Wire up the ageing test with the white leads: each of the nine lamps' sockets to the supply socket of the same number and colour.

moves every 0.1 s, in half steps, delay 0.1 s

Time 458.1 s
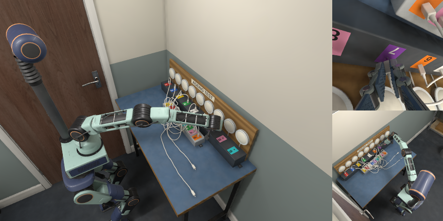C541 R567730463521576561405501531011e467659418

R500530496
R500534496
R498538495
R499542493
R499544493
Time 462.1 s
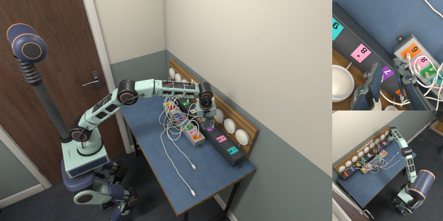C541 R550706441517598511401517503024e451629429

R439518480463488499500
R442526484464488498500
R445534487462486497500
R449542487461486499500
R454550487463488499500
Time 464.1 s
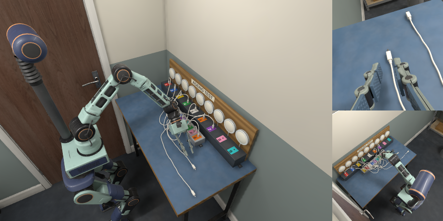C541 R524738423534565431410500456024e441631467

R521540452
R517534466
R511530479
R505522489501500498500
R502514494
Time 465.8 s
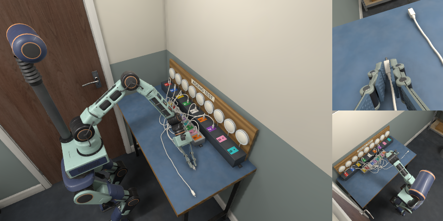C541 R529751410533564431410500457011e450640466

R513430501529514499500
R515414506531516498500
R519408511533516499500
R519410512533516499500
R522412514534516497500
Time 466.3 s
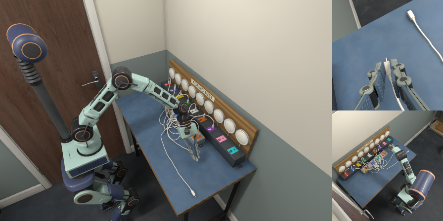C541 R533731411527581447405512471012e444625448

R525412517536516498500
R529416519535516500500
R530420522533516499500
R535426526534516497500
R538430529534516497500
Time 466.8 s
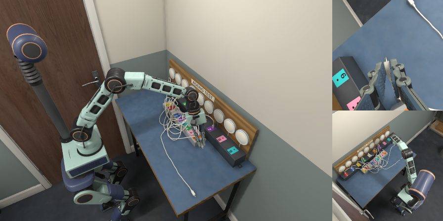C541 R541708417522593471402520491011e441619434

R544440534533518499500
R548450540534518497500
R553468544534516497500
R555480545534516497500
R559500545534516497500
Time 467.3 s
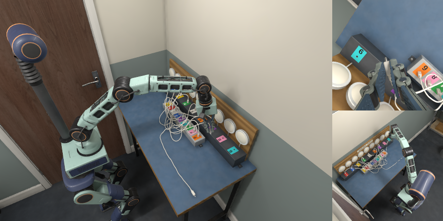C541 R552695426521598495403522511011e449627428

R560514543534516497500
R559528541534518497500
R559538536534518497500
R555548530534518497500
R549558523534516497500
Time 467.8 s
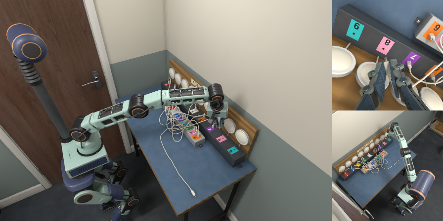C541 R569701438525594524407516534011e464649424

R539564515533516495500
R533570510533518495500
R522568505532518496500
R513564499531516498500
R503546497525512498500
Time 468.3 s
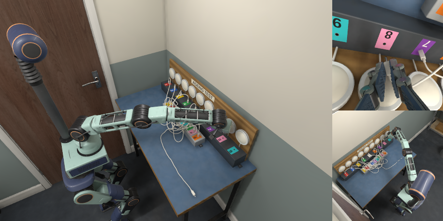C541 R577719441533582547414505552011e467658416

R499530497514506497500
R498512499
R500506500500502500500
hold
hold
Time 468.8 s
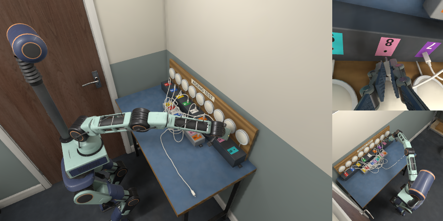C541 R577725441536577553417501556011e465658410

R500500500502500501500
R500504500509500495500
R499508497516500489500
R500508496518500488500
R499508497518500488500
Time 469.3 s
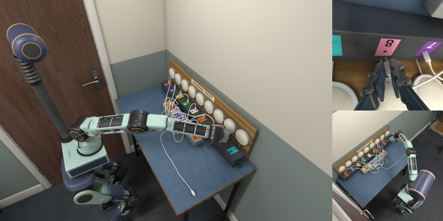C541 R577726441539572557417501556011e464657406

R498510499518500488500
R499508497518500488500
R499508497518500488500
R501510498518500488500
R500510500515500491500
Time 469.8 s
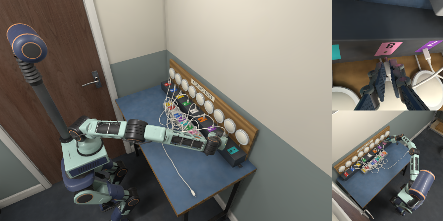C541 R577729440546557568417501556011e462660395

R501510498
R500510500
R500510500
R500512500
R498512499
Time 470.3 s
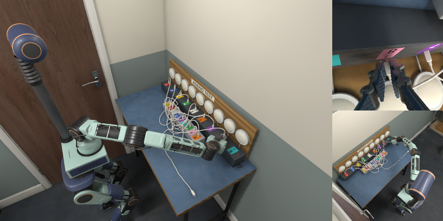C541 R577732440548551571417500556011e461665391

R498514499
R498518499
R502502501500500500500
R502502501497500501500
hold
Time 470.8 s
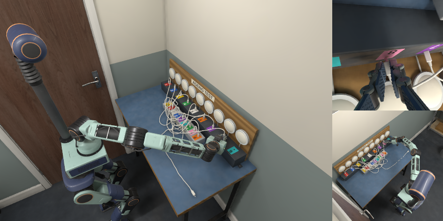C541 R577732440549550572417501556011e461666391

hold
R500502500
hold
R500502500499500502500
R500498500
R500494500
R499494502
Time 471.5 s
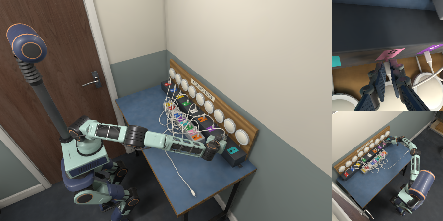C541 R577732440548551571417501556011e461665391

R498496504
R498502504
R500506500
R500510500
R500512500
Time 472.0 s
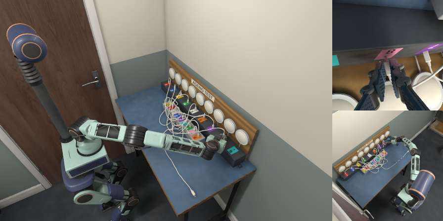C541 R577731441548551571417501556011e461664391

R500514500
R500518500
R502502501500500500500
R502502501499500502500
hold
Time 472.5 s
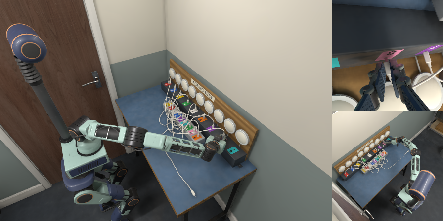C541 R577732441549550572417501556011e461665390

hold
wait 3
R500502500
R498502499497500501500
R498506499
R500510500
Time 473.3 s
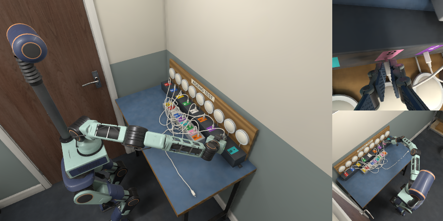C541 R577732441548551571417501556011e461665391

R500514500
R500518500
R500522500499500502500
R502502501500500500500
hold
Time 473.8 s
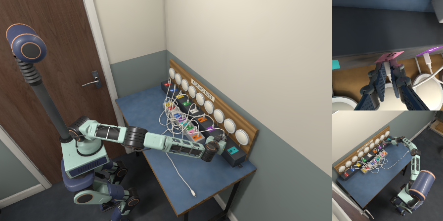C541 R576733440549550572417501556011e461666391

hold
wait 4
R500504500499500502500
R500510500
R500514500
R500518500
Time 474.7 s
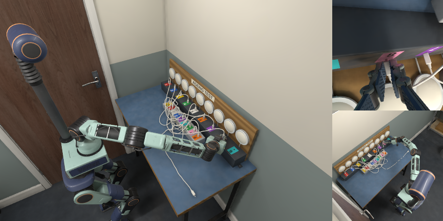C541 R576733440548551571417500556011e461665391

R498524499
R498528499
R499532497
R499536497
R499538497
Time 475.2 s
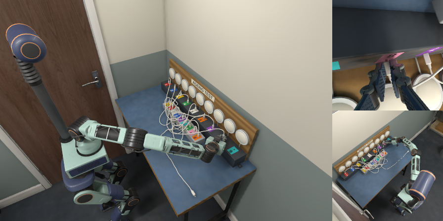C541 R576733440549549572417501556011e461667390

R499536497
R499542497
R497546497
R497550497
R502506501497500503500
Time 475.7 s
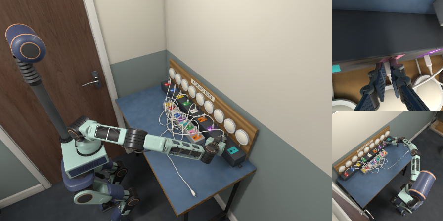C541 R576734440549548573417501556011e461668390

hold
hold
hold
hold
hold
R500504500497500503500
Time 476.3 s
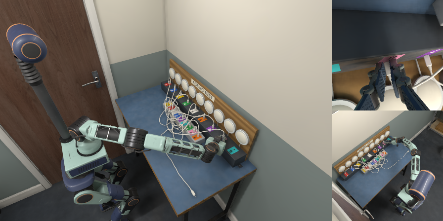C541 R576734440549549572417501556011e461667390

R500500500
hold
R500500500
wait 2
R500500500500500500513
hold
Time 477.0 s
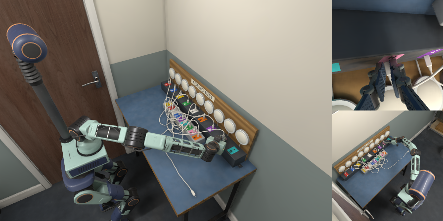C541 R576734440548551571417501556011e461666391

hold
hold
hold
hold
R496496494
R491490485
